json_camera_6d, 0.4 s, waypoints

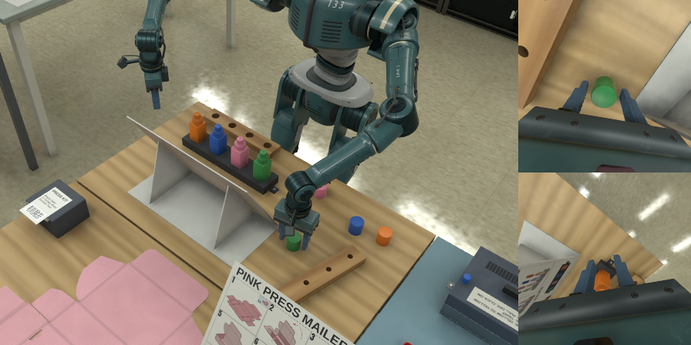R -315 -219 1689, -3 72 69, -19 -68 70, 33. L 94 184 1496, -3 72 70, -87 -36 33, 57. Base. Camera 2050, 4 -71 -70
{"right": {"position": [-0.315, -0.219, 1.689], "rotation": [-0.981, 0.114, -0.156, -0.192, -0.685, 0.703], "gripper": 0.033}, "left": {"position": [0.094, 0.184, 1.496], "rotation": [-0.493, 0.595, -0.635, -0.869, -0.365, 0.333], "gripper": 0.057}, "base": [0.000, 0.000, 0.000]}

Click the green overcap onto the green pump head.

{"right": {"position": [-0.315, -0.219, 1.689], "rotation": [-0.981, 0.114, -0.156, -0.191, -0.685, 0.703], "gripper": 0.033}, "left": {"position": [0.094, 0.184, 1.496], "rotation": [-0.493, 0.595, -0.635, -0.869, -0.365, 0.333], "gripper": 0.015}, "base": [0.000, 0.000, 0.000]}
